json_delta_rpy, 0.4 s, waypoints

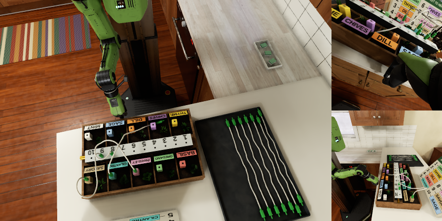R 403 -96 946, -15 15 -98, 99 -1 -15, 0, tips 15 39 124, 16 54 126, 6 44 74, -10 40 66. Base. Camera 898 63 1934, -43 4 -90, 15 99 -2

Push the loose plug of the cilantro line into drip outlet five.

{"arm": {"position": {"x": 12.4, "y": 8.4, "z": -0.2}, "rotation": {"roll": 6.0, "pitch": 2.4, "yaw": -10.8}, "index": {"index_x": -0.1, "index_y": 0.0, "index_z": 0.0}, "middle": {"middle_x": 0.1, "middle_y": 0.1, "middle_z": 0.1}, "ring": {"ring_x": 0.0, "ring_y": 0.0, "ring_z": -0.6}}, "base": {"forward": 0.1, "left": 0.0, "turn_left": 0.0}}
